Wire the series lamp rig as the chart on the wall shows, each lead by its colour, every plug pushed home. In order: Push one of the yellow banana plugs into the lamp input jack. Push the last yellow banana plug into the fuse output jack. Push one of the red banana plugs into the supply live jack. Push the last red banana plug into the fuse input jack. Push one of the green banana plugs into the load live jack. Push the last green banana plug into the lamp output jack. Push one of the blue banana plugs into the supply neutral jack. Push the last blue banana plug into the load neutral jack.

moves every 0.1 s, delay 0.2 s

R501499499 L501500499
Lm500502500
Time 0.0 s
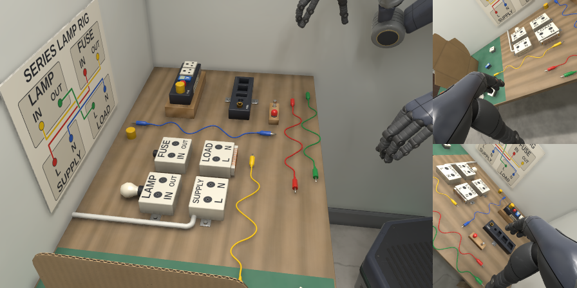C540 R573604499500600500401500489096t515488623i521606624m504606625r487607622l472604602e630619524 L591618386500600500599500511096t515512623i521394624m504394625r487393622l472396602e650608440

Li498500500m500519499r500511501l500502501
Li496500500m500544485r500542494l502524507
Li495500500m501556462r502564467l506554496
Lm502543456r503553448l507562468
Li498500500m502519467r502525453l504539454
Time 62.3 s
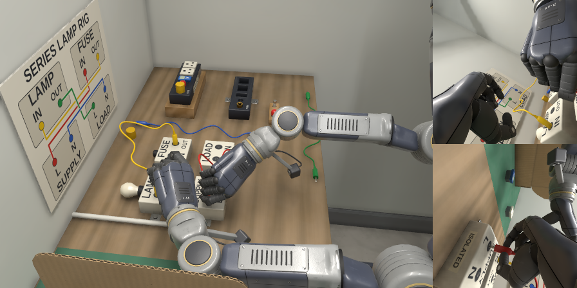C540 R493660400426562526467500405002t517534606i518557608m506545563r490543556l478542550e613626399 L474641390447552567489574434015t517474606i517431608m506457574r490460566l478461559e569628322

R501507501
R501507501
R502509501
R502511501
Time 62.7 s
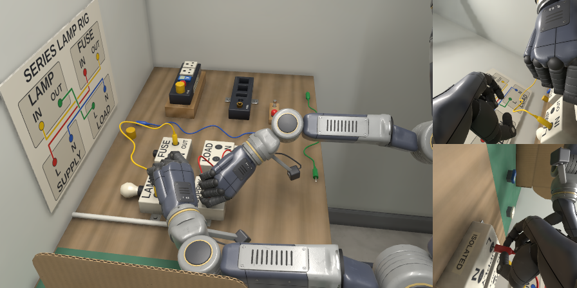C540 R493661400425561526467500405001t517535606i518557608m506545563r490543556l478542551e613627400 L474641390447552567489574434015t517474606i517431608m506457574r490460566l478461559e569628322

R501511501
R501513501
R501513501
R501511500
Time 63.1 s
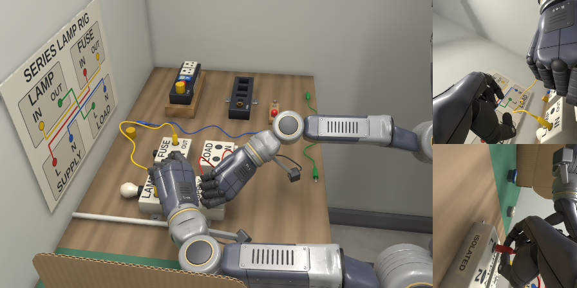C540 R493662400425561526467499406001t515536605i518558609m506545563r490543556l478542551e613627400 L474641390447552567489574434015t517474606i517431608m506457574r490460566l478461559e569628322

R501512500
R501513500
R501514500
hold
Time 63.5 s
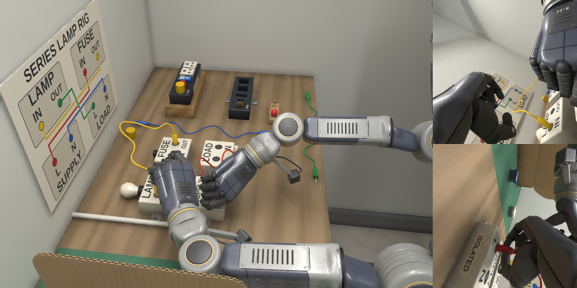C540 R493663400425561526467499406001t515536605i518558609m506545563r490543556l478542551e613628401 L474641390447552567489574434015t517474606i517431608m506457574r490460566l478461559e569628322

R500514500
hold
hold
R501500501500500499500t507525483
R502500501500500500500t506518490i505480486m500499502r500499501l501499501
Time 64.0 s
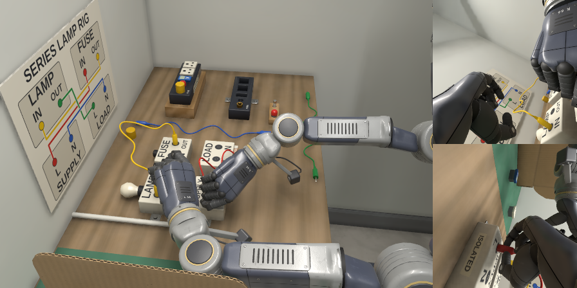C540 R493664400425561526467499406000t514536605i518558608m506545563r490543556l478542551e613628401 L474640390447552567489574434015t517474606i517431608m506457574r490460566l478461559e569628322

Rt504503498i501496495m500498507r500498506l501498505
Rt502492501i499509499m500500508l501498507
Rt502490501i499511499m500501507l500499504
R502500500t502488502i499511500m500501504r500500502l500500502
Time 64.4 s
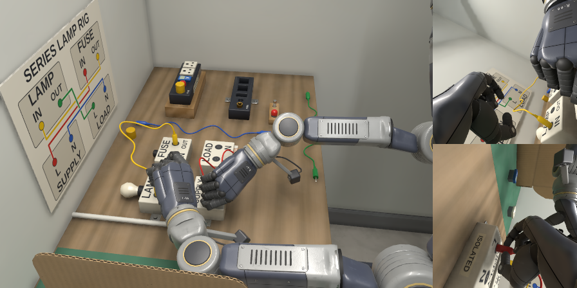C540 R493663400425561525467498406002t516535605i518560607m506543568r490541561l479540555e614629401 L474641390447552567489574434015t517474606i517431608m506457574r490460566l478461559e569628322

R506493499t500494501i499505500r500500503l500500502
R513486499t500499500i500500501m500499503r499499504
R523481503r500500503
R532478511499501499500i500499500r500499502
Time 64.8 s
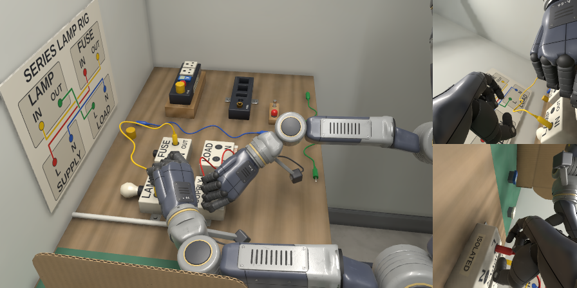C540 R495662400425561526467499406018t517524607i517570607m506544572r490541564l478540558e615629401 L474641390447552567489574434015t517474606i517431608m506457574r490460566l478461559e569628322

R539479523497503497500l501499501
R544482534495505495500e528504505
R546485541492507493500e525501503
R545487543489509492500e520498500
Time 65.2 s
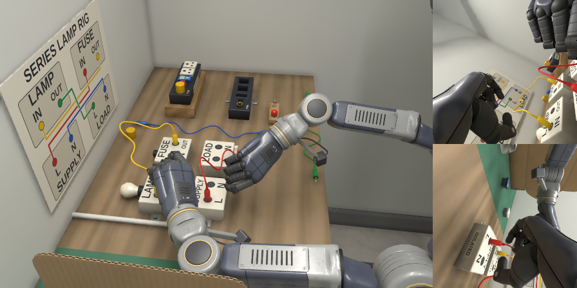C540 R510653407427563526464497407015t517526606i517568608m506544574r490540566l479539560e626630402 L474641390447552567489574434015t517474606i517431608m506457574r490460566l478461559e569628322

R543488546488510493500e513497498
R541489549488510493500e504498497
R535490554487510494500e491503502
R526490558486511495500e478510512
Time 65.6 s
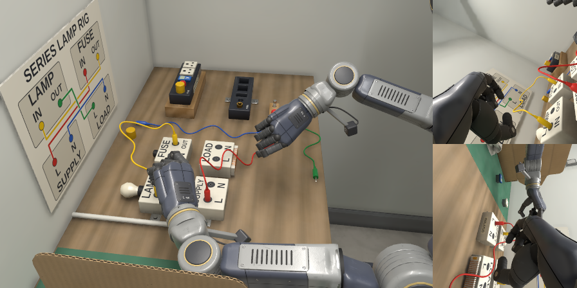C540 R529648425437574524452487413015t517526606i517568608m506544574r490540567l479539560e636630403 L474641390447552567489574434015t517474606i517431608m506457574r490460566l478461559e569628322

R512492562486512496500e469520529
R500494563486511497500
R493497553489508499500e490528565
R491499542493506500500e509522570
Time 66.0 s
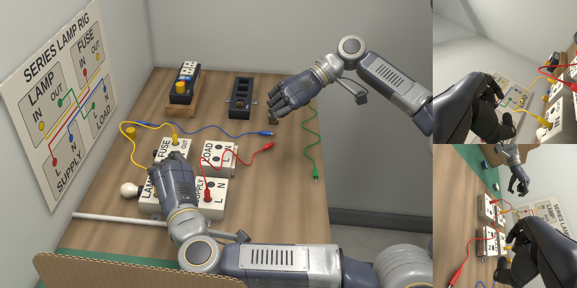C540 R537644453446582516436472428015t517526606i517568608m506544574r490540567l479539560e625638415 L474641390447552567489574434015t517474606i517431608m506457574r490460566l478461559e569628322

R491499534495505500500e522515577
R492499531497503500500e524506576
R492497526e514499558
R495498515500501501500
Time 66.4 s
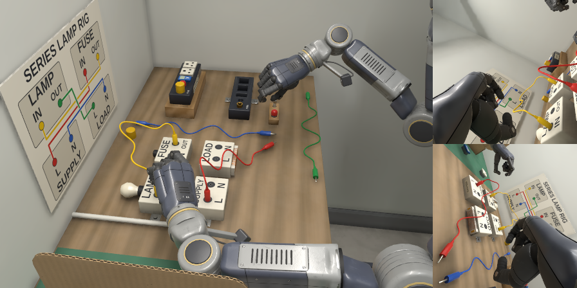C540 R533644469448584512431467435015t517526606i517568608m506544574r490540567l479539560e633645447 L474641391447552567489574434015t517474606i517431608m506457574r490460566l478461559e569628322

R498499504
hold
hold
R501499500500500500500
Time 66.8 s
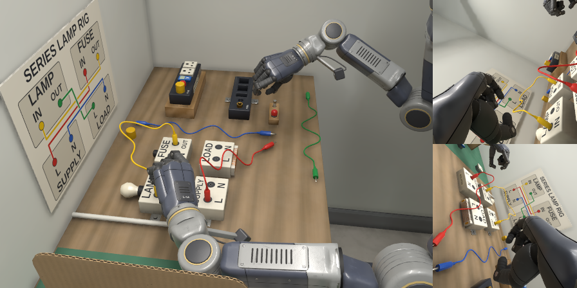C540 R532644473447584512431466436015t517526606i517568608m506544574r490540567l479539560e634644454 L474641391447552567489574434015t517474606i517431608m506457574r490460566l478461559e569628322

hold
R493501499 L506497506500499499500
R480502497500499501500 L515493515499498498500
R465502496498498503500 L524490525497496492500
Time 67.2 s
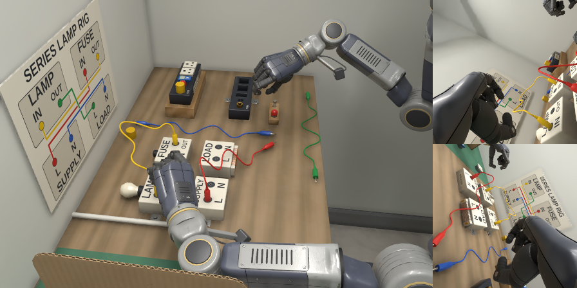C540 R531643473447584512431466436015t517526606i517568608m506544574r490540567l479539560e634644455 L474641391447552567489574434015t517474606i517431608m506457574r490460566l478461559e569628322

R452502496496496506500 L531488533494493485500
R447502496495495507500 L531488534494491482500e511501487
R450502496495495508500 L527491530494492482500
R453502496495495508500 L524495526494493482500e491490489
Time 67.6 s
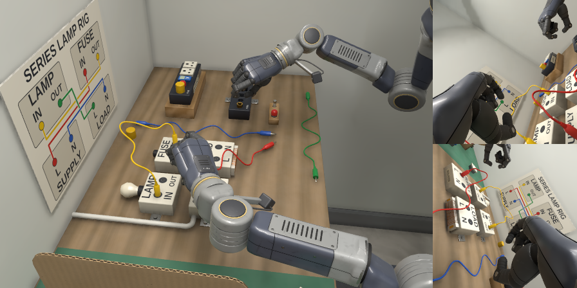C540 R514645471443582506436460434015t517526606i517568608m506544574r490540567l479539560e630640472 L485637402451564559506570429015t517474606i517431608m506457574r490460566l478461559e576632320

R450503495495494508500 L524500526494493480500e490496503
R445503495495494509500 L526505529494493478500e492502517
R444503496495494509500 L526510531494493476500e489501522
R446503496495495508500 L527514532493493474500
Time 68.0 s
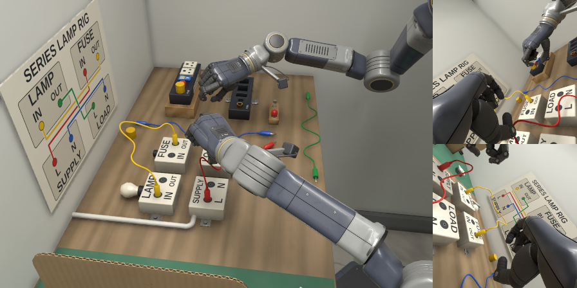C540 R488646469434574493448448433015t517526606i517568608m506544574r490540567l479539560e610631485 L498637416469583546535555424015t517474606i517431608m506457574r490460566l478461559e574630319

R453502495496497507500 L528517533493495473500
R465501495498498504500 L529519533494496472500
R478500496 L529521533495498472500
R491499498500500501500 L529522533497500473500
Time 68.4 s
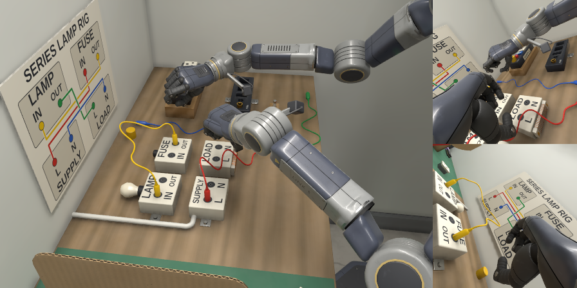C540 R467647467428568485457440433015t517526606i517568608m506544574r490540567l479539560e589623482 L511645430502593536558528424015t517474606i517431608m506457574r490460566l478461559e566628329

L529523532498501476500
L528524530498501482500
L524523525499501489500
L517520516500500495500
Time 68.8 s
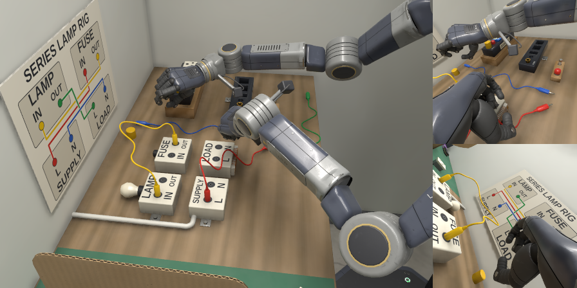C540 R465647467428568485457439433015t517526606i517568608m506544574r490540567l479539560e586622481 L523654442533589532563504423015t517474606i517431608m506457574r490460566l478461559e562625338

L511515508
hold
hold
hold
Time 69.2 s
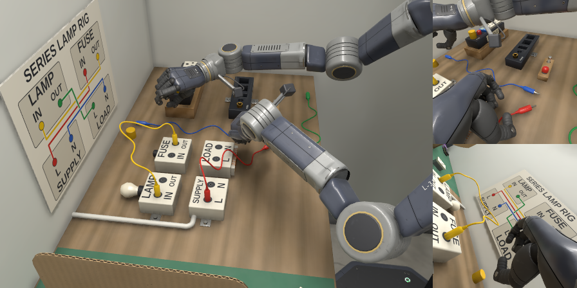C540 R465648467428568485457439433015t517526606i517568608m506544574r490540567l479539560e587622481 L530662449539587531563499422015t517474606i517431608m506457574r490460566l478461559e563626344

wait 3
R502498498 L501499498
R502498497
hold
hold
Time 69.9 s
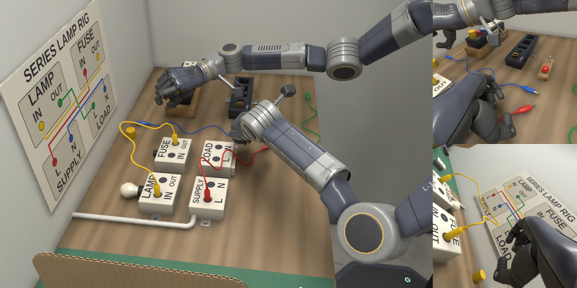C540 R465647467428568485457439433015t517526606i517568608m506544574r490540567l479539560e587622481 L529662449539587531563499422015t517474606i517431608m506457574r490460566l478461559e563627344

hold
L508506505e500500502
L516515511501501500500e503502505
L519523514e506505508
L518527514
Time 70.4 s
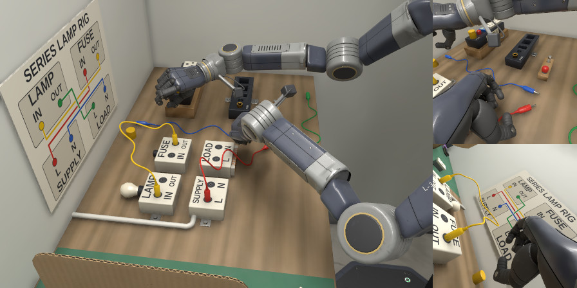C540 R465647466428568485457439433015t517526606i517568608m506544574r490540567l479539560e587622481 L530663450539587531563499422015t517474606i517431608m506457574r490460566l478461559e563627344

L513525509
L507519503
L503510500
hold
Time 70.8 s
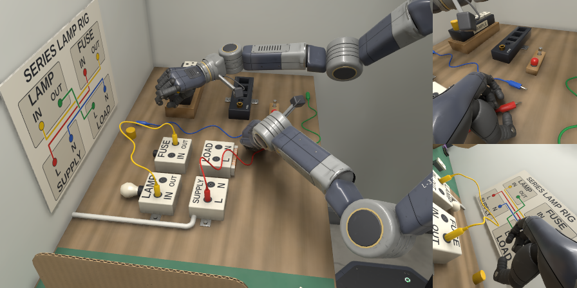C540 R465647466428568485457439433015t517526606i517568608m506544574r490540567l479539560e587622481 L537675455539586531562500422015t517474606i517431608m506457574r490460566l478461559e567630348

L500499499
hold
Lt500496500i500504500
L500500499t501495500i501505500
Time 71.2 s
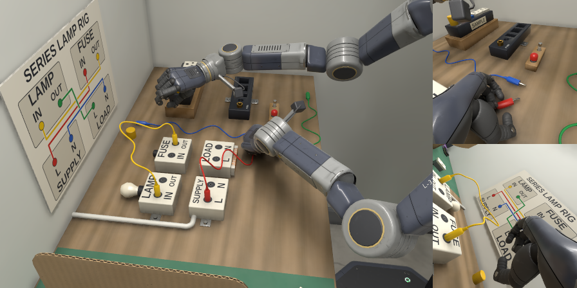C540 R465647466428568485457439433015t517526606i517568608m506544574r490540567l479539560e587622481 L538677455540586531562500422015t517474606i517431608m506457574r490460566l478461559e567630348

L499501499
L500501499i501505500
Lt500499500i500505500
Lt500499500i500505500
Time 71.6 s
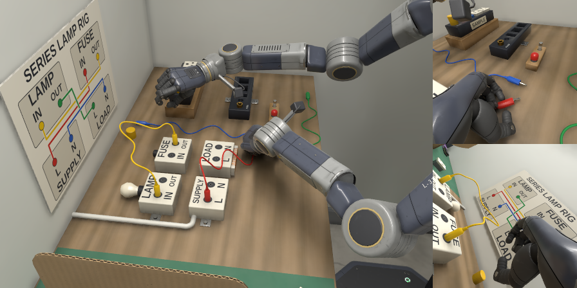C540 R465647466428568485457439433015t517526606i517568608m506544574r490540567l479539560e587622481 L537677455539586531562500422009t517470606i518435608m506457574r490460566l478461559e567630348

Lt500498500i500499500
Lt500497500
Lt500496500
hold
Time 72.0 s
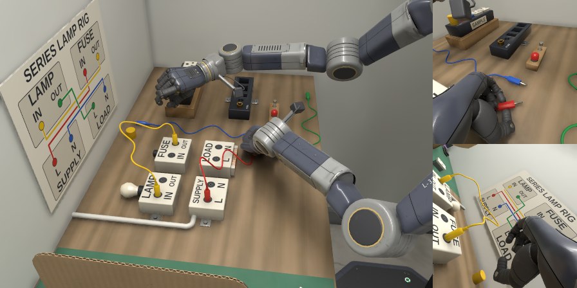C540 R465647466428568485457439433015t517526606i517568608m506544574r490540567l479539560e587622481 L537677456539586531562500422005t518468606i518440608m506457574r490460566l478461559e567630348

Lt500497500
Lt500501500
Lt501496497i501507497m500500498r500499499l501500499
Lt501491494i502511494m500500497r500500497l501500497
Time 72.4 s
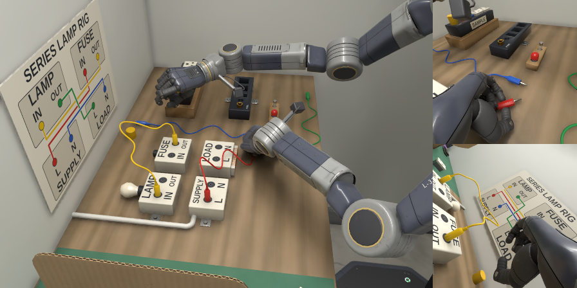C540 R465647466428568485457439433015t517526606i517568608m506544574r490540567l479539560e587622481 L537677455539586531562500422003t518465607i518437608m506457574r490460566l478461559e567630348

L501500499m500500497
Lt501491495i501509496m500500497r500500497
Lm500500497r500500497l501499497
Lt501491495i501509496m500500497
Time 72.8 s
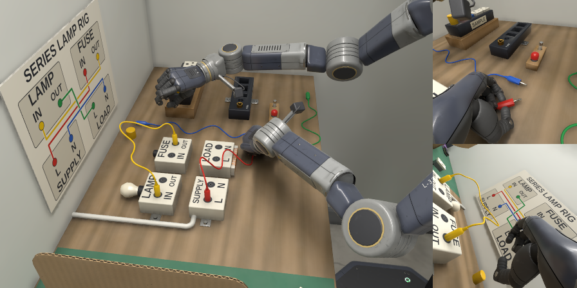C540 R465647466428568485457439433015t517526606i517568608m506544574r490540567l479539560e587622481 L538677455539586531562500422000t518464605i519440606m506457572r490460564l479461557e567630348

Lt501490495i502510495m500500497r500500497
L501498499t501489494i502511495m500500497r500499497l500500498
L501490499t501488494i502512495m500500497l500500498
L500479498500501501500i502512494m500500497r500499497l500500498
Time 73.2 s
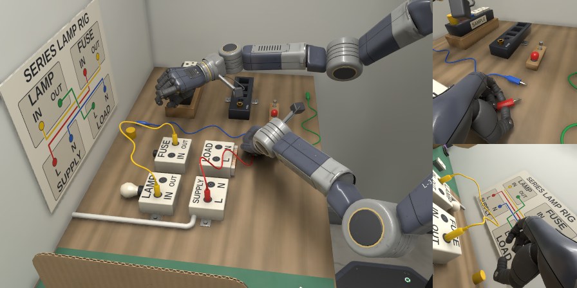C540 R465647466428568485457439433015t517526606i517568608m506544574r490540567l479539560e587622481 L538678455539586531562500422000t518463605i518440606m506457568r490460561l479460554e567630348

L499466491499503503500t501487493i502513494m500500497l500499498
L498458484496505505500t502485491i503514492m500499498r500499498
L494457477492510512500t502483490i503516491
L488460474488515518500t503481488i504518489m500499499r500499499l500499499e475477491
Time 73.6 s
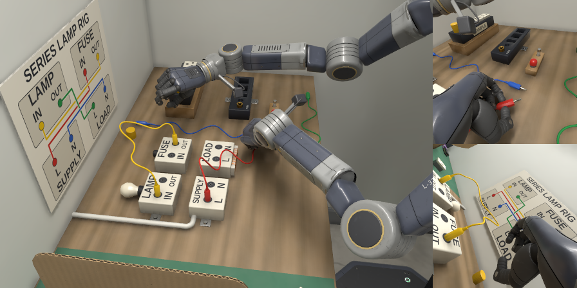C540 R465647466428568485457439433015t517526606i517568608m506544574r490540567l479539560e587622481 L537669454538587530561501421000t518463605i518441607m506456564r490459557l479460552e566629346

L480468477488517521500t503479486i504520487r499498499e472472495
L473475482489517522500t503478485l500499500
L468481487490517523500
L465485490491517523500
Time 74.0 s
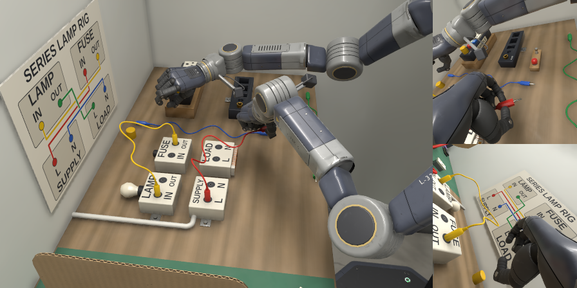C540 R465647466428568485457439433015t517526606i517568608m506544574r490540567l479539560e587622481 L531653444520597511545501411000t518463605i519441607m506455563r490458556l478459551e557621342

L463489493493518524500
L462492495495518525500
L462495495498517525500e493490495
L461497496499517525500e495493493
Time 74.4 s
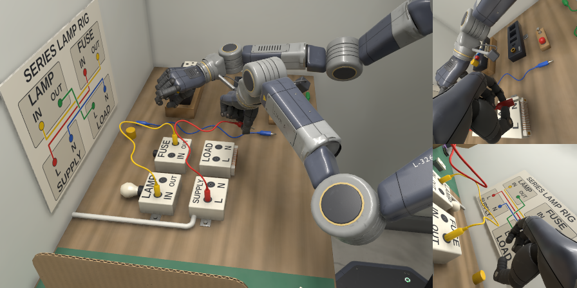C540 R465647466428568485457439433015t517526606i517568608m506544574r490540567l479539560e587622481 L514647439485599497519500402000t518463605i519441607m506455563r490457556l478458551e549611343

L461500497500517525500e498497493
L461502499502517525500e501500495
L460504500504517524500e502502497
L460506500505516522500e500501500
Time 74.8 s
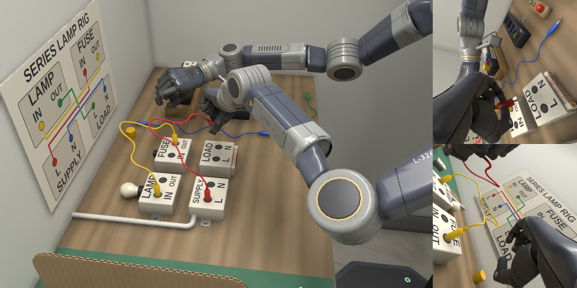C540 R465647466428568485457439433015t517526606i517568608m506544574r490540567l479539560e587622481 L493645438446584505490500400000t518463605i519441607m506455563r490457556l478458551e548608339

R501499499 L461511499504512518500e500501508
L462517500503508513500
L473522501502505508500
L489524501
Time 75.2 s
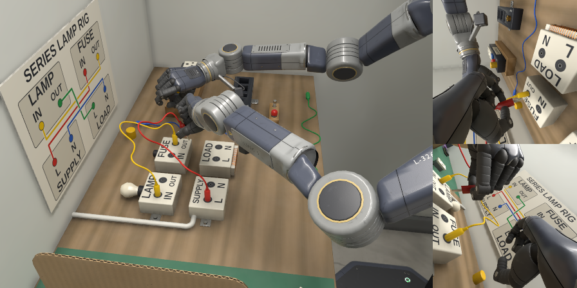C540 R465647466428568485457439433015t517526606i517568608m506544574r490540567l479539560e587622481 L476648439429567521472500404000t518463605i519441607m506455563r490457556l478458551e548608340

L500519500
hold
hold
hold
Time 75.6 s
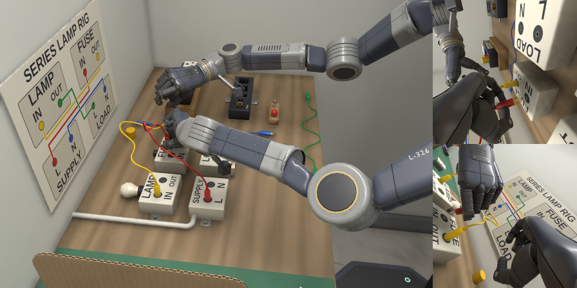C540 R465647466428568485457439433015t517526606i517568608m506544574r490540567l479539560e587622481 L468658440425561526468500405000t518463605i519441607m506455563r490457556l478458551e550612349

hold
hold
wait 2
L503499499
hold
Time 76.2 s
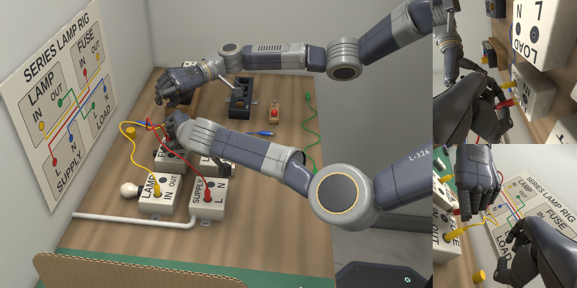C540 R465647466428568485457439433015t517526606i517568608m506544574r490540567l479539560e587622481 L469657440425561526467500405000t518463605i519441607m506455563r490457556l478458551e550612348

hold
L501498499
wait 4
L502501500
L502503500
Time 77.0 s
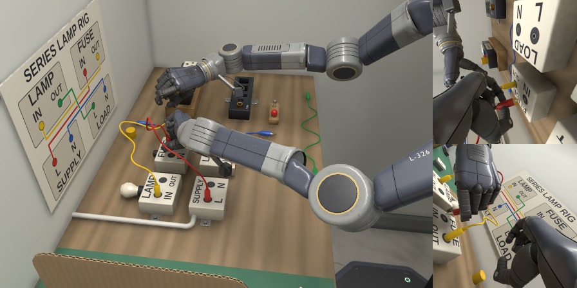C540 R465647466428568485457439433015t517526606i517568608m506544574r490540567l479539560e587622481 L469657440425561526467500405000t518463605i519441607m506455563r490457556l478458551e550612348

L502501500
L501497500
L500496500
L499498500
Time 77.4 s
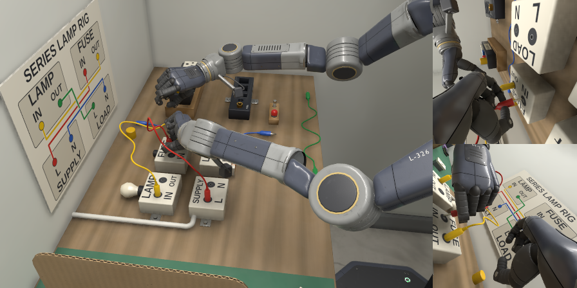C540 R465647466428568485457439433015t517526606i517568608m506544574r490540567l479539560e587622481 L469658440425561526467500405000t518463605i519441607m506455563r490457556l478458551e551612349

L498500500
L498501500
L499501499
L501502499t505478485
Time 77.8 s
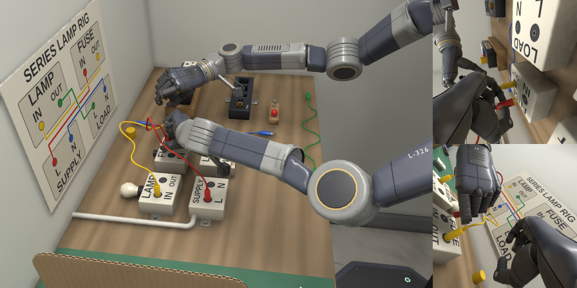C540 R465647466428568485457439433015t517526606i517568608m506544574r490540567l479539560e587622481 L468658441425561526467500405000t518463605i519441607m506455563r490457556l478458551e550612350

L502502499
L502502498
L501501498
L502502498
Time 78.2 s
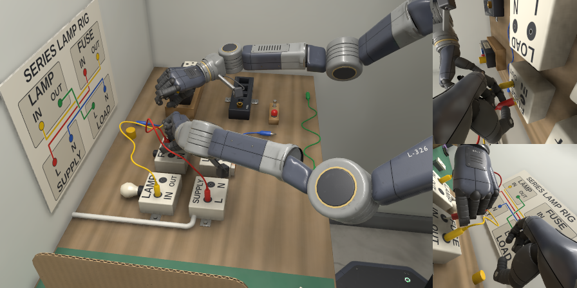C540 R465647466428568485457439433015t517526606i517568608m506544574r490540567l479539560e587622481 L467659441425561526467500405000t519463606i519441607m506455563r490457556l478458551e551612352

hold
L504502498
L504502497
L505502497
